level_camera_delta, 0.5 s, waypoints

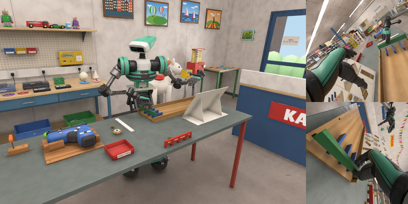R -31 613 1558, 38 85 -35, 82 -14 56, 7, tips 14 35 124, 24 57 126, 6 58 125, -10 43 56, -22 42 51. L 371 455 1753, -32 82 -47, 46 57 68, 96, tips 15 12 123, 21 -106 124, 4 -106 125, -13 -107 122, -28 -104 102. Base. Camera 697, 1 33 94, 100 -2 0

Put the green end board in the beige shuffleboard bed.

R497503501500500501493t502513496i498492497m500494498r500500500l501499500 L500500500t500500500 B500500500
